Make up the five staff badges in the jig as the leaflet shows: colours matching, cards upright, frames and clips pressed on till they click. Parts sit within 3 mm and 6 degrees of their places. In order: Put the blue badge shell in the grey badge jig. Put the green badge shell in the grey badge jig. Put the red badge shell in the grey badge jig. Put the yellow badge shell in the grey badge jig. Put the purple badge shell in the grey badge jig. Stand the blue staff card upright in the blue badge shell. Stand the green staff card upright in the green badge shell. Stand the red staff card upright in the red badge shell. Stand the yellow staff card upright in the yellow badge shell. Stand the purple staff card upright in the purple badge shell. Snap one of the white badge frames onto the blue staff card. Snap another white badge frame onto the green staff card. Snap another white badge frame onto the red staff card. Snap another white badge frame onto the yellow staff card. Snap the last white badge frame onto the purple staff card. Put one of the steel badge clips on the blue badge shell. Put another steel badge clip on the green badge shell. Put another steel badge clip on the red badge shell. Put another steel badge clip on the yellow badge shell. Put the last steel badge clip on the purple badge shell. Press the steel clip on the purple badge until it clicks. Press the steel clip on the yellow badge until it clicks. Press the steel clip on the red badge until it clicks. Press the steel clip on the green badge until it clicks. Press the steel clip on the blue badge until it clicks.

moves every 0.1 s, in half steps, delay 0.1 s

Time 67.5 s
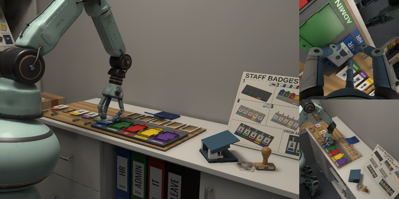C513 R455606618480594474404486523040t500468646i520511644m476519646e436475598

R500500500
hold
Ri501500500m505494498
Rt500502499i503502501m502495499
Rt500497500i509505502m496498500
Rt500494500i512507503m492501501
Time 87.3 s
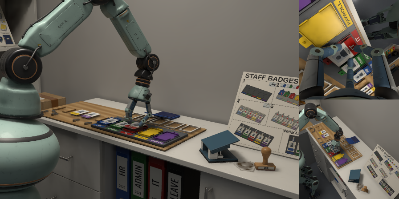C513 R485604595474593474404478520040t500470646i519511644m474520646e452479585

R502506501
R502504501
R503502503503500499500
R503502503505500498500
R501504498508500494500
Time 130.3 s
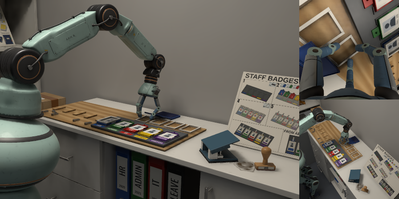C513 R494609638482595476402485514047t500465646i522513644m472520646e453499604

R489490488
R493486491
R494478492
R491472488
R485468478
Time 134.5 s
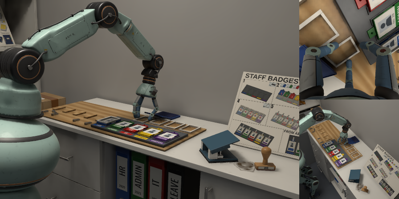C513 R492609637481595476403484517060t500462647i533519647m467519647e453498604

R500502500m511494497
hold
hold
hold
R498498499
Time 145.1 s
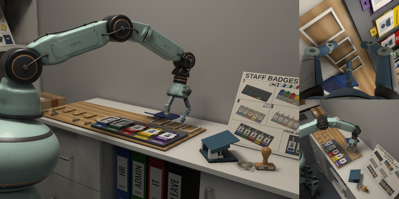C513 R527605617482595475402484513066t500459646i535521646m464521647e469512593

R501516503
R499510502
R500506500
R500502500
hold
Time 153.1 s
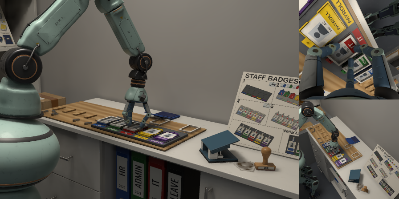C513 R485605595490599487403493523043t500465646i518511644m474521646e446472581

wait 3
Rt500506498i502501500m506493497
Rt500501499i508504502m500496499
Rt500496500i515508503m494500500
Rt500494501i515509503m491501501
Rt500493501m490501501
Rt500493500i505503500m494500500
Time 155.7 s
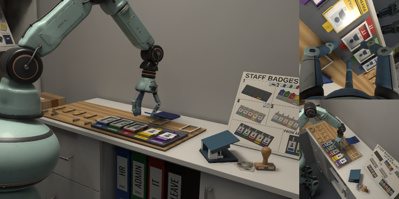C513 R499597614484597481402487518066t500459647i535521646m464521646e452482589

R556508577494494504500
R551516567497494503500
R539528552497494503500
R526530535
R512522515
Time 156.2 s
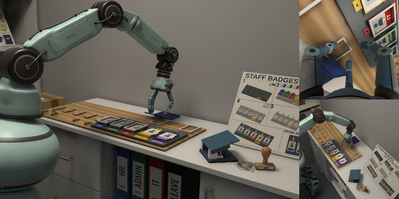C513 R510602629481595476402484514066t500459647i535521646m464521646e460503599

R502512501
hold
R500502500
hold
hold
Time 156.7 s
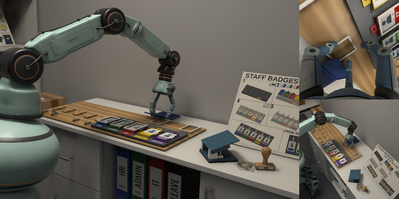C513 R511604630481595476402484514066t500459647i535521646m464521646e461504599

hold
R500510500
R500520500
R500522500
R500516500
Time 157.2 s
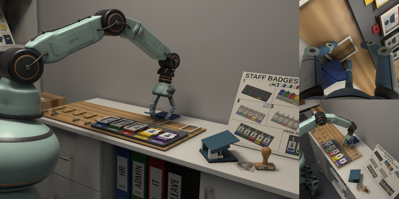C513 R511607630482595476402485514066t500459647i535521646m464521646e461505600

R500512500
hold
R500502500
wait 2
Rt500511500i491494500m510494500
Rt500503500i496498500m504498500
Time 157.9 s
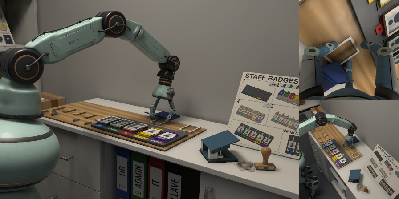C513 R511609630482595476402485514062t500461647i534520646m466520646e462506600

Rt500503500i497498500m503498500
R500502500499500502500t500505500i496498500
Rt500505500
Rt500505500
Rt500502499i498499499m504497499
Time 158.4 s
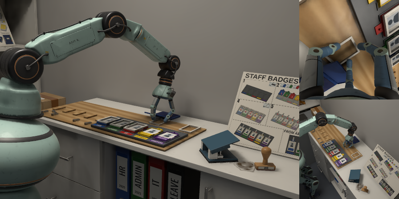C513 R511609630481595476402484514052t500467647i527516646m468520647e462507600

Rt500505498i495497498m508494498
Rt500507497i492496497m511492497
hold
Rt500507498i496498499
hold
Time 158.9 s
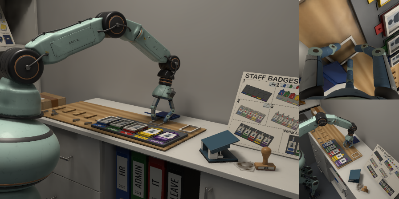C513 R511609630481595476402484514045t500467646i519512644m471521647e462507600

hold
R501498496
R503496492
R510496484
R519496477
R525496471
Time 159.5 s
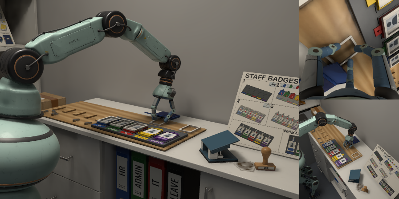C513 R512608627481595476402484514045t500467646i519511644m471521647e463506598

R525496471
R520488473
R510480476
R504472476
R497466471
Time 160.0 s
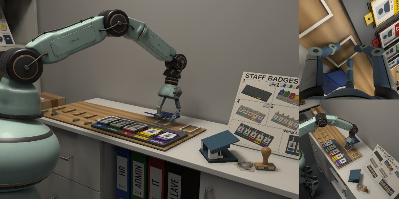C513 R517605620481595476402484514045t500467646i519511644m471521646e464503594

R486466461
R475468445498502499500
R463480424
R456494408497502501500
R453500403497502501500
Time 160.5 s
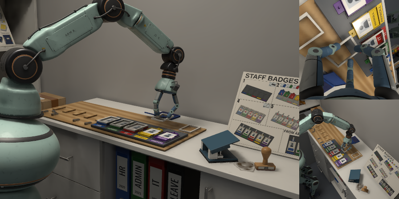C513 R511598604481595476402484515045t500467646i519511644m471521646e459486585

R454500408498502499500
R463506424498502499500
R475512445
R488514473
R496512492
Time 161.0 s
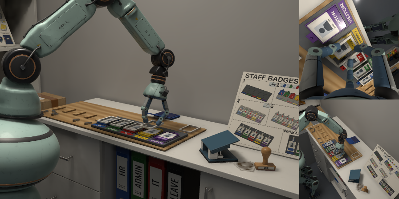C513 R501599584481595475403485517045t500467646i519511644m472521646e455478578

R500508500
R499504502
hold
hold
hold
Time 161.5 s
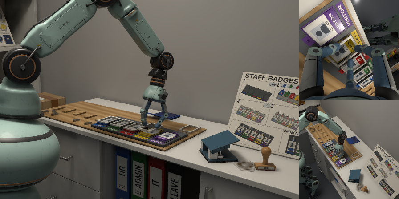C513 R501601584481595475403485517045t500467646i519511644m472521646e456479578

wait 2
R500508500498506506500
R498514499499510510500
R500514500499506508500
R502510501
R504504501
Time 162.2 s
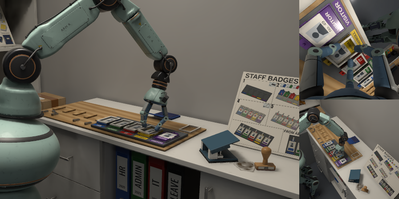C513 R500603584475593475404480521045t500467646i519511644m472521646e459483579

R506500500
R504502499499500496500
R500502500500500494500
R497502501500500494500
R497502501499500496500
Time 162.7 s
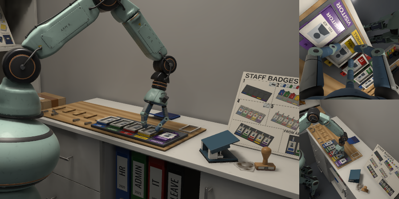C513 R501604584478594475404484521044t500467646i519511644m472522646e458482579

R497500501499500497500
hold
hold
hold
R499506497506500496500
R499510497512500491500
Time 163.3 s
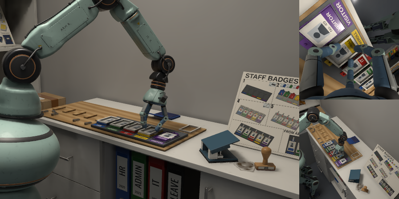C513 R501604584479595475404485521044t500467646i519511644m472522646e458481579

R495516496517500487500
R496522494522500485500
R496528494520498484500
R495536496515498488500
R497540497
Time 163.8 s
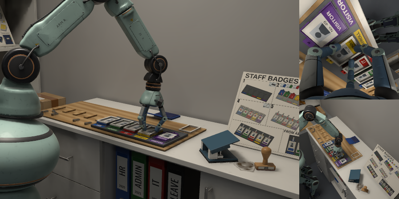C513 R500605583494599492402496520044t500468645i519511644m473524645e453474574

R496542499
hold
R496540501498498506500
hold
hold
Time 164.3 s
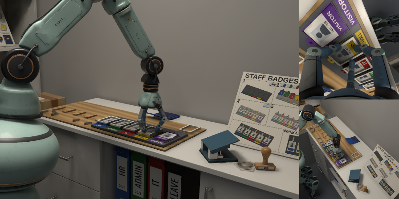C513 R501606583497600495402498520044t500469643i519511644m473526644e453474573

R496524501492498510500
R497508503490498511500
R499500504489498513500
R501494503490498511500
R501496503493500508500
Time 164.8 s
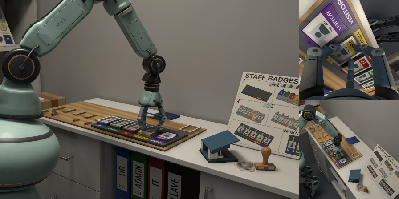C513 R500605583491599489402494520044t500467646i519511644m473523646e454475575

hold
hold
hold
hold
R500502500
R500504500
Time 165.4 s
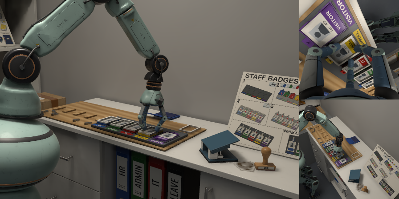C513 R500605583489598487402492520044t500467646i519511644m473522646e454476575

hold
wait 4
Rt500506499i502501501m506492498
Rt500500499i508504502m501496499
Rt500494500i514508502m495499500
Rt500492500i514508502m493500500
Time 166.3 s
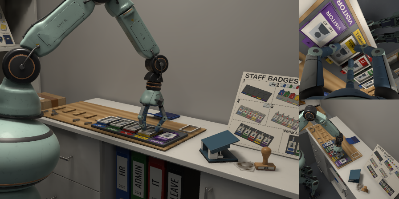C513 R500605583489598487402492520047t500467646i523514645m472522646e454476575

Rt500491501m492500500
Rt500494501m492499501
Rt500498500m496499500
Rt500501500m499499500
hold
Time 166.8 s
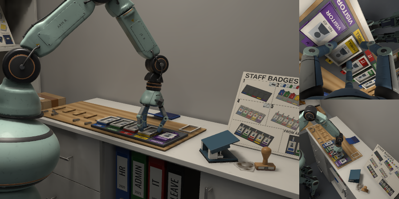C513 R500605583489598487402492520066t500459646i535520646m464521646e455476575

Rm501500500
R500498500
R499496497
R499494497
R499490497
R498480499
R498470499
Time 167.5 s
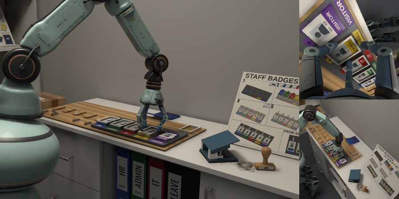C513 R500603583489598487402492520066t500459646i535520646m464521646e453474574

R513470507
R538478520497498501500
R562490534497496503500
R582498545496496505500
R590500551496496505500
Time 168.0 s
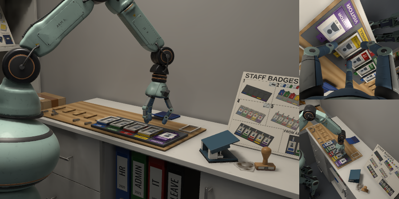C513 R510597588487598485402490518066t500459646i535520646m464521646e458480577

R592500551497496503500
R592502551497496503500
R589506548497494503500
R580516543497494501500
R564528535498496499500
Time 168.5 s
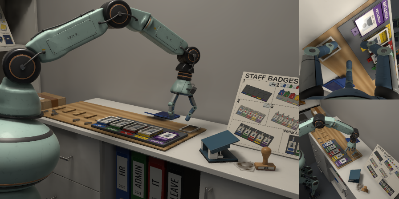C513 R534598602483597481402486514066t500459646i535520646m464521646e472507583

R541530523
R516522510500500500500
R504514501
hold
R502502501501500498500
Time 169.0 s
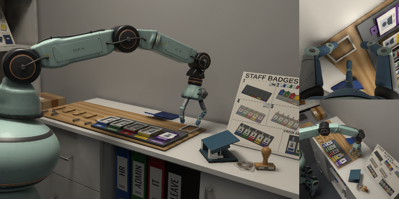C513 R541604606483596480402486513066t500459646i535520646m464521646e476519585

hold
hold
hold
R500510500
R500520500501500498500
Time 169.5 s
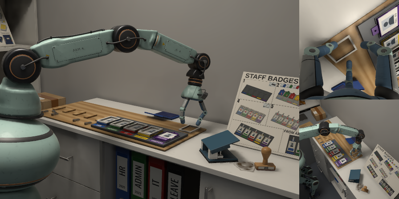C513 R542605606484597480402486513066t500459646i535520646m464521646e476519585

R500520500
R502516501
R502510501
R500506500
hold
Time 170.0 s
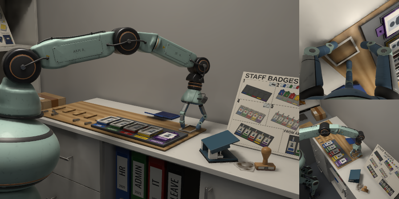C513 R542609606485597480402487513066t500459646i535520646m464521646e476521585

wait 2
Rt500511500i491495500m510494500
Rt500503500i496498500m504498500
Rt500503500i497498500m503498500
Ri496497500m499500500
Rt500504499i496497499m504497499
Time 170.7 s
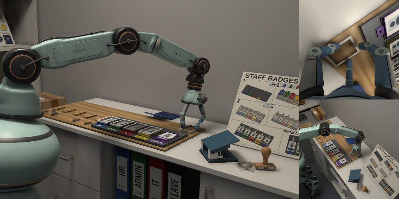C513 R542609606485597480402487513055t500464646i530518647m469518647e476521585

Rt500507499i492495498m508495498
Rt500501500i499500500m501499500
Rt500503499i497499499m504496499
Rt500507498i494497498m508493497
Rt500508498i493496498m509493497
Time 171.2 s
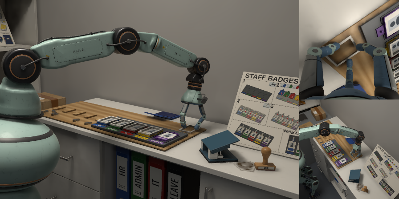C513 R542609606485597480402487513050t500465646i524514645m470519647e476521585

hold
hold
hold
hold
R500496500
